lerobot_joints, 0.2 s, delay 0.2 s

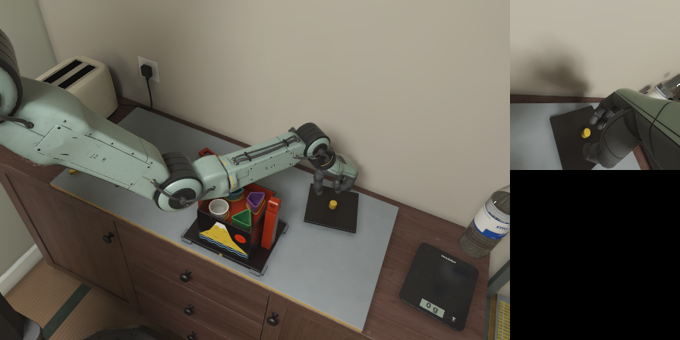R joints 37 32 62 -3 -60 6, 648 -419 915, -3 3 -100, 74 -68 -4, 38, tips 19 28 148, 30 85 150, 8 85 149, -14 48 80. Torso joints 768. Base. Camera -177 -501 1798, 64 25 -72, 42 -90 7
{"j1.pos": 37.2, "j2.pos": 32.3, "j3.pos": 62.4, "j4.pos": -3.3, "j5.pos": -60.4, "j6.pos": 6.2, "grip.pos": 33, "thumb_x.pos": 18.9, "thumb_y.pos": 27.6, "thumb_z.pos": 148.1, "index_x.pos": 30.3, "index_y.pos": 85.1, "index_z.pos": 149.7, "middle_x.pos": 8.4, "middle_y.pos": 85.3, "middle_z.pos": 149.3, "ring_x.pos": -13.5, "ring_y.pos": 48.4, "ring_z.pos": 79.6, "t1.pos": 768.1, "forward.pos": 0.0, "left.pos": 0.0, "turn_left.pos": 0.0}

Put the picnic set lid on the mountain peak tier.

{"j1.pos": 36.9, "j2.pos": 36.0, "j3.pos": 48.3, "j4.pos": -9.1, "j5.pos": -47.4, "j6.pos": 15.1, "grip.pos": 33, "thumb_x.pos": 19.1, "thumb_y.pos": 27.6, "thumb_z.pos": 148.1, "index_x.pos": 30.2, "index_y.pos": 85.1, "index_z.pos": 149.6, "middle_x.pos": 8.4, "middle_y.pos": 85.3, "middle_z.pos": 149.3, "ring_x.pos": -13.5, "ring_y.pos": 48.8, "ring_z.pos": 79.5, "t1.pos": 768.1, "forward.pos": 0.0, "left.pos": 0.0, "turn_left.pos": 0.0}
